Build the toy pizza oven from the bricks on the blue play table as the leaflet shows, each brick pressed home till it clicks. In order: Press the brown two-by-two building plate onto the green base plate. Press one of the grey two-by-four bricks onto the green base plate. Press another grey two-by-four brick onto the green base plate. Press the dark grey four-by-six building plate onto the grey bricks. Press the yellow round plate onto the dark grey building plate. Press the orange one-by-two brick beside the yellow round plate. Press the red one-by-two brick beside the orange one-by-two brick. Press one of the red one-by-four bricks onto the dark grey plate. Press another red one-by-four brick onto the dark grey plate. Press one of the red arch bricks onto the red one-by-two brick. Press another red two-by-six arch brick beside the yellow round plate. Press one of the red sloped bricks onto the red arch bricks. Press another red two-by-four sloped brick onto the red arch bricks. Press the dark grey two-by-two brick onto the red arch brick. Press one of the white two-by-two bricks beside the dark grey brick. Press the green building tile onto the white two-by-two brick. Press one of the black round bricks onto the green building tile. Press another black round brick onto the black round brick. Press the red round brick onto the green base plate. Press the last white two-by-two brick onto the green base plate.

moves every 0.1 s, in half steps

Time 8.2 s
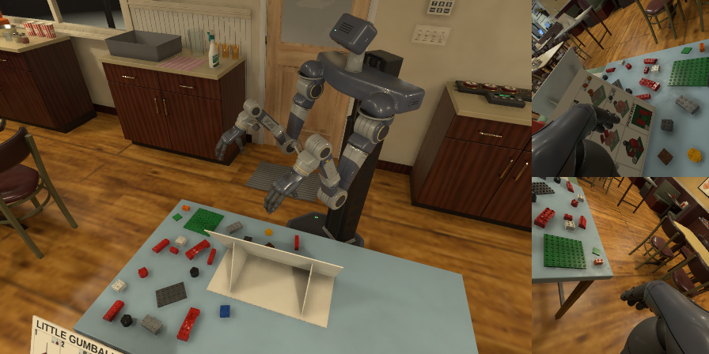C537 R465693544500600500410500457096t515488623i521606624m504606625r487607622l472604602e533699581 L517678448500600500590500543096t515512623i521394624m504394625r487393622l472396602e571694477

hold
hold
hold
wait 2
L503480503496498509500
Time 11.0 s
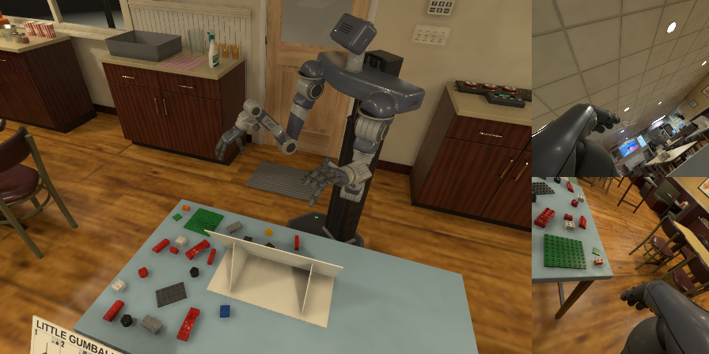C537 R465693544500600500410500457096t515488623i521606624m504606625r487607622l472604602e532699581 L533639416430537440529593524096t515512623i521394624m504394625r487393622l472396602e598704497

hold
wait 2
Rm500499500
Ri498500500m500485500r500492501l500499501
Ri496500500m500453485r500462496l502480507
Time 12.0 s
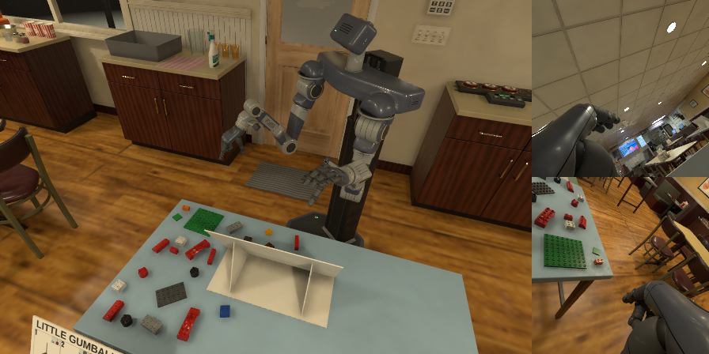C537 R466693545500600500410500457072t515488623i516604624m506545580r489540576l479538579e533699581 L533639416430537440529593524096t515512623i521394624m504394625r487393622l472396602e598704497

Rm501498494l500500482
hold
Rm500500499r500500499l501500498 B500502504
B500507516
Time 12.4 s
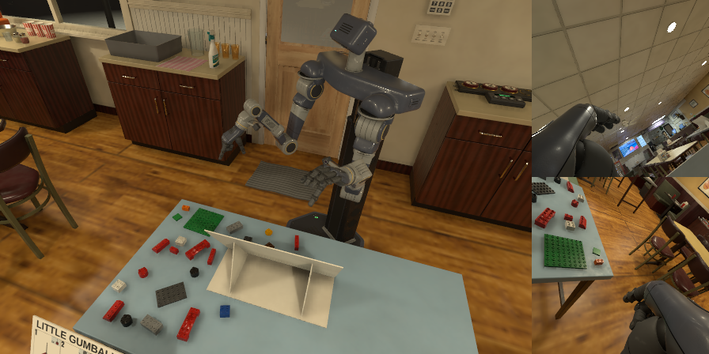C537 R466693544500600500410500457072t515488623i516605624m506543574r490540567l478538561e533699581 L533639416430537440529593524096t515512623i521394624m504394625r487393622l472396602e598704496

B500513533
B499519548
B499524559
B499526564
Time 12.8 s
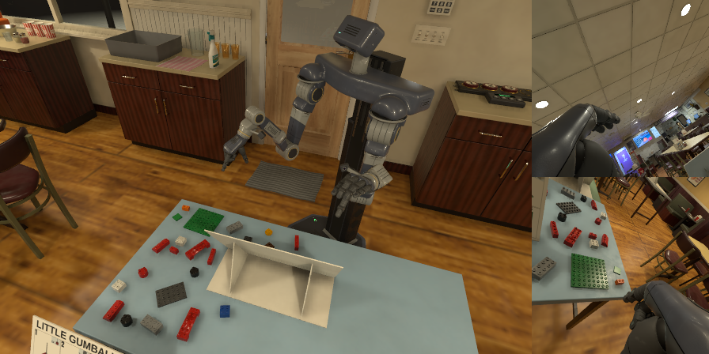C537 R472693519500600500417500445072t515488623i516605624m506544574r490540567l479539560e533699565 L557639402439538430525593528096t515512623i521394624m504394625r487393622l472396602e610704490

B499526564
B499524559
B499520550
B499514536
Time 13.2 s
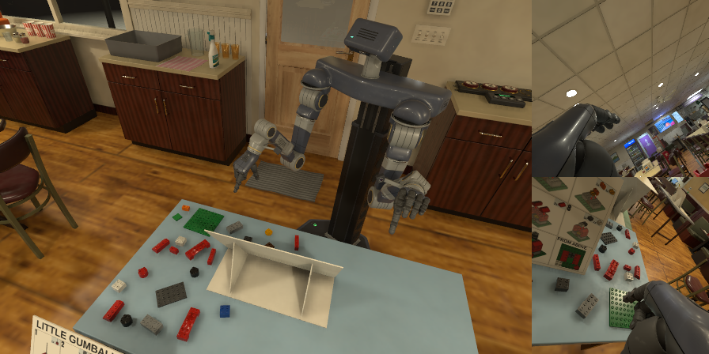C537 R484692491500600500427500432072t515488623i516605624m506544574r490540567l479539560e538699544 L587639388451538421520593532096t515512623i521394624m504394625r487393622l472396602e626704484

L499496506 B500507518
hold
hold
hold
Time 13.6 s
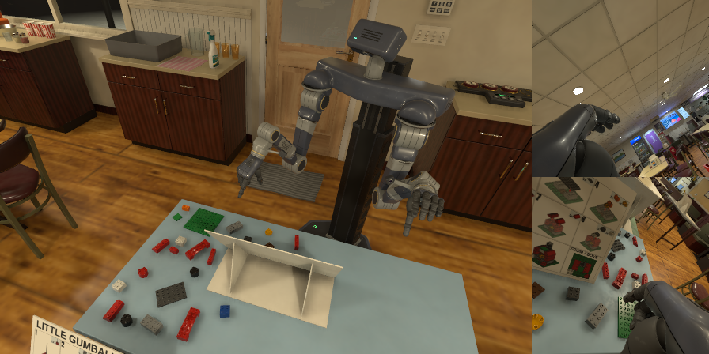C537 R488693483500600500430500429072t515488623i516605624m506544574r490540567l479539560e539699541 L596639386455537419519593533096t515512623i521394624m504394625r487393622l472396602e629704484

R503498499
hold
hold
hold
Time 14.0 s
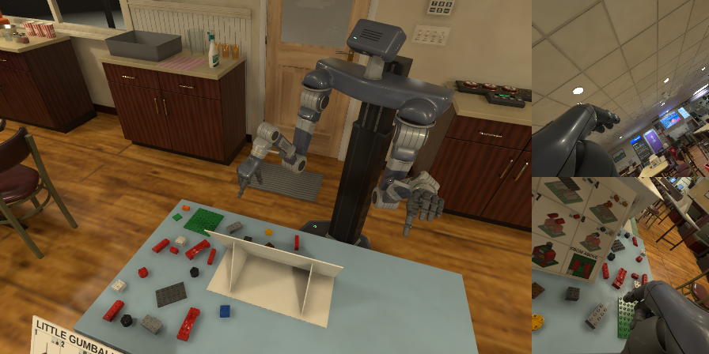C537 R489692483500600500430500429072t515488623i516605624m506544574r490540567l479539560e539699541 L596639386455537419518593533096t515512623i521394624m504394625r487393622l472396602e629704484

R501498503t500501500i500499500
R503490499t500509501i500491501
R503484495t500512501i500488501
R510494485t500514500i499484496
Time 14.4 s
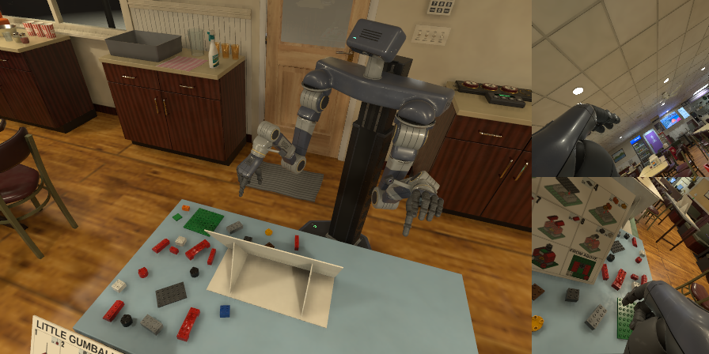C537 R489691483500600500430500429060t515495624i516597625m506544574r490540566l479539560e538698540 L596639386455537419518593533096t515512623i521394624m504394625r487393622l472396602e629704484

R515512474t500512494i500486489
R518526469500502500500t500513487i501486483
R521532466t500512484i501489487
R519536465t501510487i501490493
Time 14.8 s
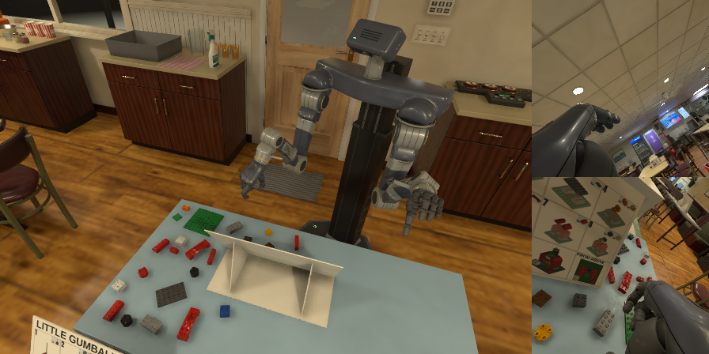C537 R492696476500600500429501429033t516513613i516577609m506544574r490540566l479539560e540699540 L596639386455538419518593533096t515512623i521394624m504394625r487393622l472396602e629704484

R520540463t501512494i501490499
R521540466499502502500t501510498i501495500
R521540466t501504499i501495500
R519540465500502500500
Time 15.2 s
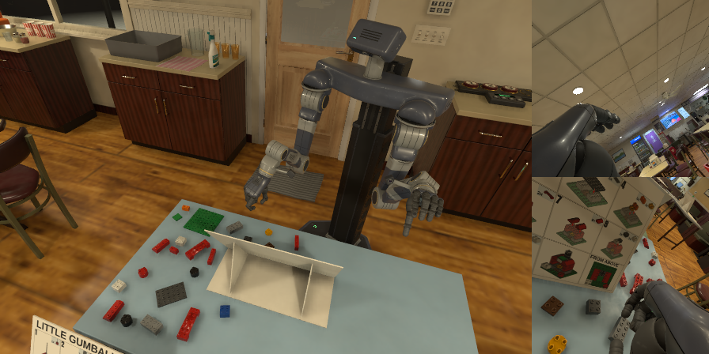C537 R497705467500600500429500430017t517524607i517569608m506544574r490540566l479539560e543700541 L596639386455538419518593533096t515512623i521394624m504394625r487393622l472396602e629704484

R519542465498502499500t500499500
R521542466t500502500
R521540466499502502500t500503500
R521540466t500501500i500499500
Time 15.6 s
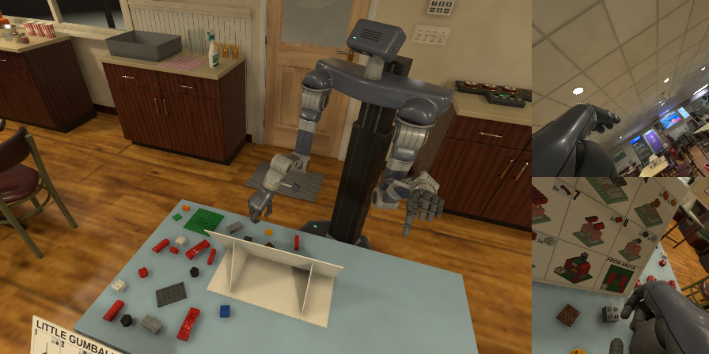C537 R501714459500600500428500431015t517525606i518567608m506544574r490540566l479539560e545700541 L596639386455538419518593533096t515512623i521394624m504394625r487393622l472396602e629704484

R519540465500502500500t500503499i500495498m500500499r500501498l500501499
R519540465t500502500i499500500m500500501r500500499
R519540467t500504499i500497499m500500499r500500499
R517538471497502501500t500500501i499502501m500500501r500500501
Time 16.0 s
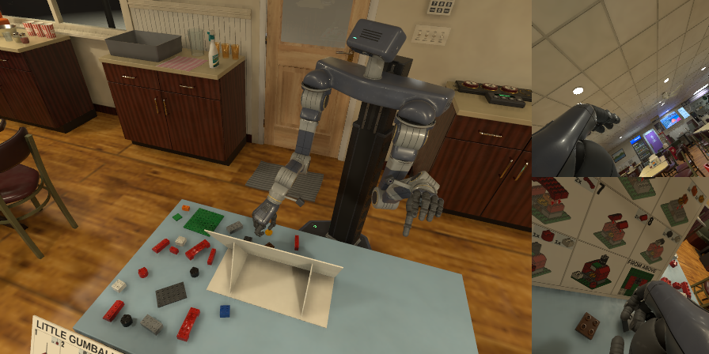C537 R505724451500600501427501432012t517528606i518565607m506543574r490540565l479539559e545700539 L596639386455538419518593533096t515512623i521394624m504394625r487393622l472396602e629704484

R515534474
R512530479
R507526486i500501500
R504522493
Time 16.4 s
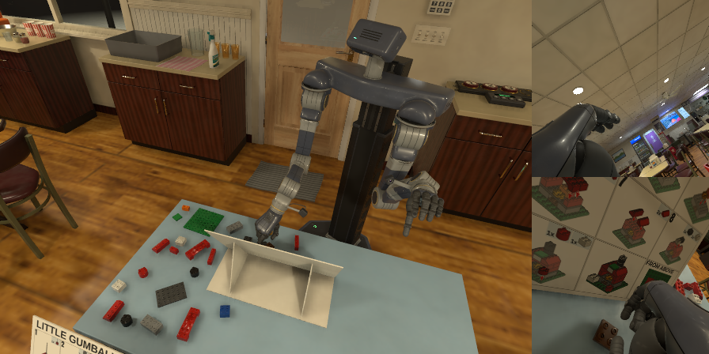C537 R507730446500600500426500432013t517527607i517566608m506543575r490540566l479540559e545699538 L596639386455538419518593533096t515512623i521394624m504394625r487393622l472396602e629704484

R503516499500500500500
R502510504
hold
hold
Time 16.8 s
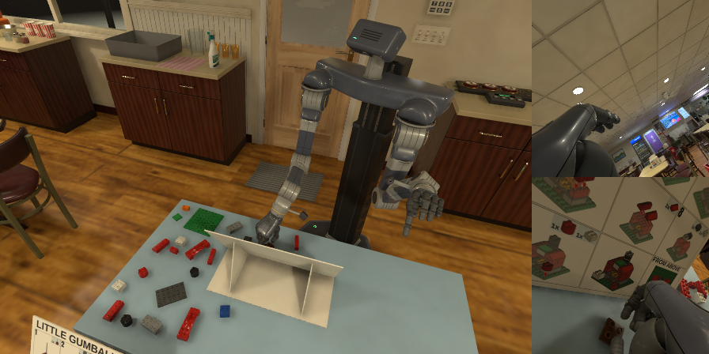C537 R508733446500600500426500432013t517527607i517566608m506543575r490540566l479540559e546699538 L596639386455537419518593533096t515512623i521394624m504394625r487393622l472396602e629704484

hold
R499506504
R500514507500502500500
R501518506
R501516503
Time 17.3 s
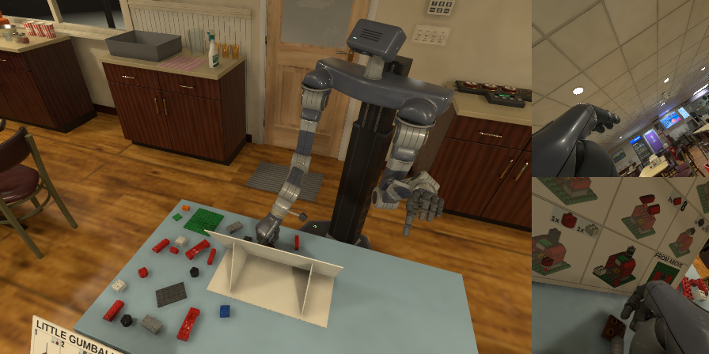C537 R508736446500600500426500433013t517527607i517566608m506543575r490540566l479540559e546700539 L596639386455537419518593533096t515512623i521394624m504394625r487393622l472396602e629704484

R501510503
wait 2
Rt500504500i500496500
Rt500505500i500495500
Ri500501500
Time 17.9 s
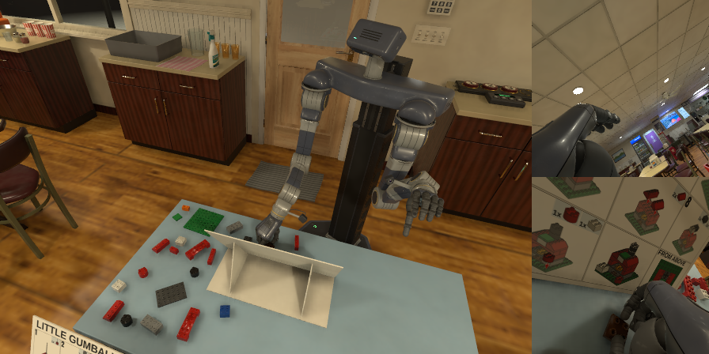C537 R508737446500600500426500433011t517529607i517565608m506543575r490540566l479540559e546700539 L596639386455537419518593533096t515512623i521394624m504394625r487393622l472396602e629703484

Rt500501499i500498499
Rt501503498i501496498m500500498r500500498l500500499
Ri501494498m500500497r500500497l500500497
Rt501504498m500500497
R499496502t501504499i501496499m500500497r500500497
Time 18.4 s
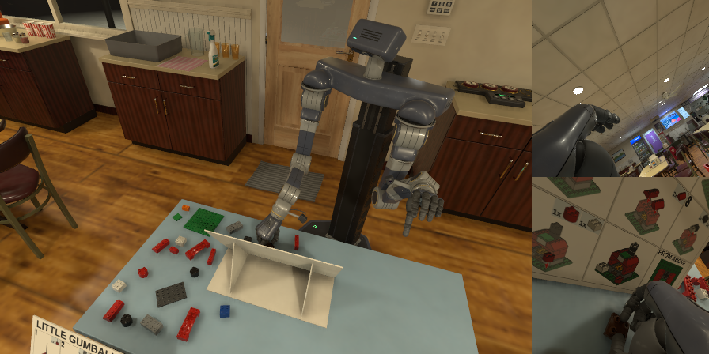C537 R508737446500600500426500433008t517530606i518563607m506543572r490540563l478540557e546700540 L596639386455538419518593533096t515512623i521394624m504394625r487393622l472396602e629704484

R499476502500498500500t501505498m500500497r500500497l501501498
R494454506500496500500i501495498m500500497l501501498
R470446516500492500500t500506497i501494497m500500497r500500497l501501498
R444452530500488500500t500507497i501493497m500500497l500500498
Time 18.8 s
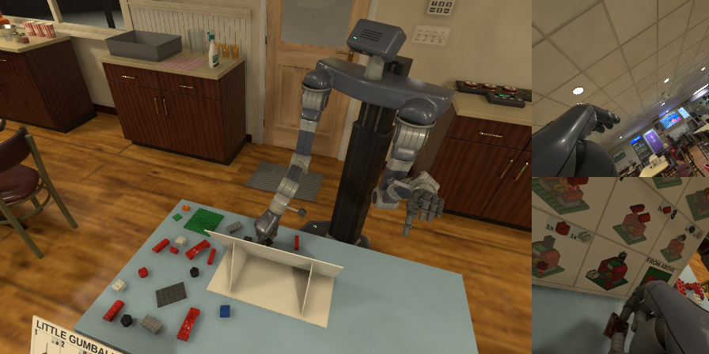C537 R506731447500600500427500431007t518531606i518563607m506544569r490540561l479540555e545700539 L596639386455537419518593533096t515512623i521394624m504394625r487393622l472396602e629704484

R423468543498486499500t500508497i501492497m500500497r500501497l500500498
R412486549498484499500
R408496551500484500500m500500497r500501498l500501498
R409498550500484500500
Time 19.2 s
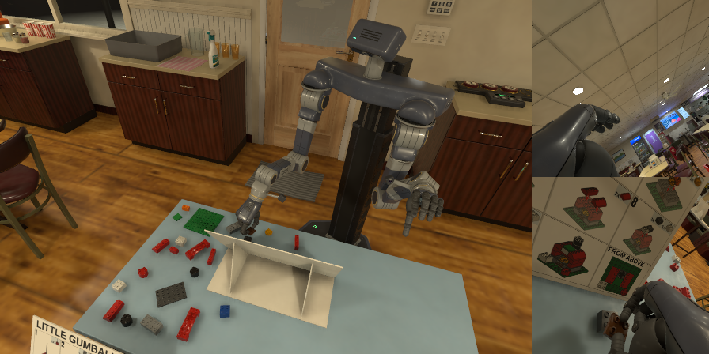C537 R486725458500600500437500423007t517531607i518562608m506544565r490541558l479541552e541699541 L596639386455537419518593533096t515512623i521394624m504394625r487393622l472396602e629704484

R409498550500484500500
R408500551500484500500i502492496m500501499r500501499
R408500551499486502500
R408500551499486502500
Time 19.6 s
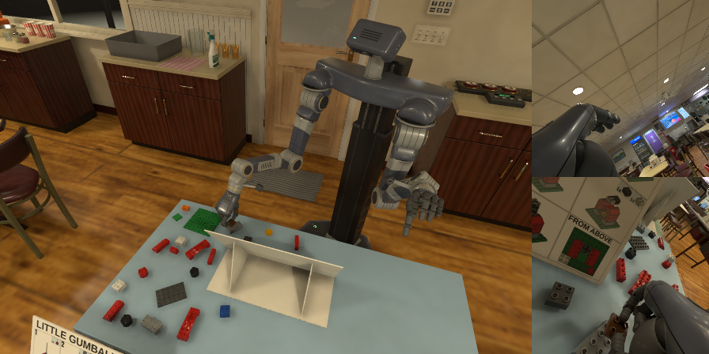C537 R466726469501600500446500416008t517531607i518562608m506544563r490542556l478542551e533697541 L596639386455537419518593533096t515512623i521394624m504394625r487393622l472396602e629704484

R409504550500484500500r499501499
R412508549500484500500
R418514546500486500500
R430520540500488500500
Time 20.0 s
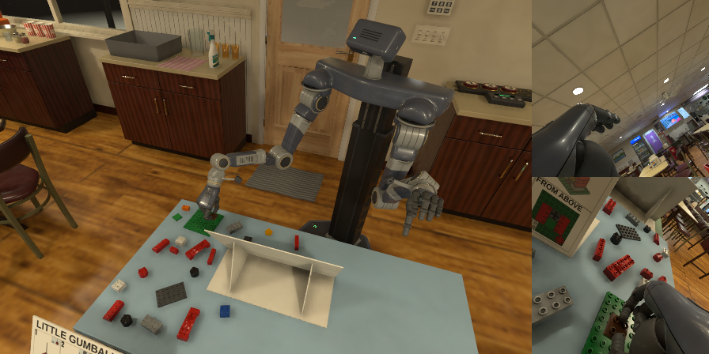C537 R446728479501600500456501410008t517531607i519562608m506545563r490543556l478542551e521691540 L596639386455537419519593533096t515512623i521394624m504394625r487393622l472396602e629704484

R454526525499490502500
R479528513
R494518506
R499504502502500501500
